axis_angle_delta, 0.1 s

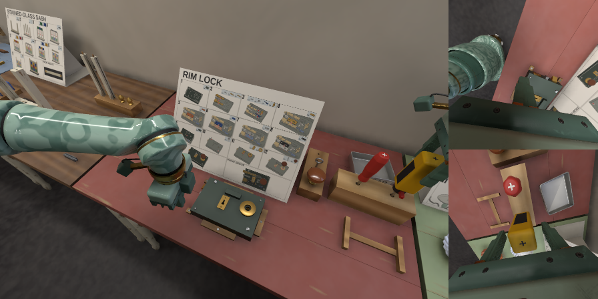R 442 -449 197, 0 0 -100, 90 -43 0, 74. L 404 107 112, 0 0 -100, 97 -25 0, 0. Base. Head 0 48. Camera 163 0 565, 67 0 -74, 0 -100 0

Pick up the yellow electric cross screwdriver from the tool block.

right position: -0.1 -0.1 -2.9; rotation: 0.11 -0.97 -0.20 0.2
left position: 0.0 0.0 0.0; gripper: 0.0
base: 0.0 0.0 0.0
